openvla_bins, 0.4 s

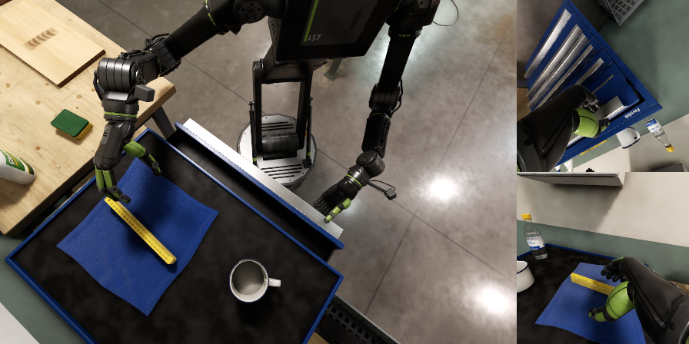R -260 26 530, 31 74 60, -57 65 -51, 70, tips 15 4 124, 21 89 125, 4 89 125, -13 90 121, -27 92 108. L 197 142 695, -64 51 -58, 28 -54 -79, 2, tips 14 -39 123, 18 -58 125, 3 -55 124, -13 -61 122, -28 -68 109. Camera 748, 7 -34 -94

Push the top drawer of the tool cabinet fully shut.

140 101 126 128 128 128 187 128 128 128 128 128 128 128 128 128 128 128 128 128 128 128 100 162 114 128 127 127 0 129 128 129 128 128 128 128 128 128 127 127 128 128 128 128
